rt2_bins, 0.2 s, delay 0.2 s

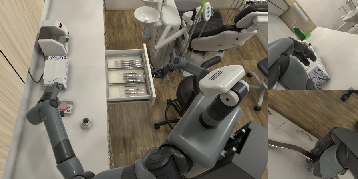R 508 -408 39, 75 62 -22, -17 -14 -98, 0, tips 17 43 122, 24 53 123, 6 48 121, -14 43 56. L 711 207 264, 26 -33 -91, -57 71 -42, 64, tips 16 -6 124, 27 -87 125, 6 -87 124, -13 -40 66. Camera 110 403 1156, 30 -46 -84, -78 -63 6

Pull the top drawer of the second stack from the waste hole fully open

0 123 123 129 128 128 128 255 128 126 128 128 130 128 128 130 128 128 128 128 128 129 128 128 128 128 84 128 128 128 128 128 128 128 128 128 128 128 128
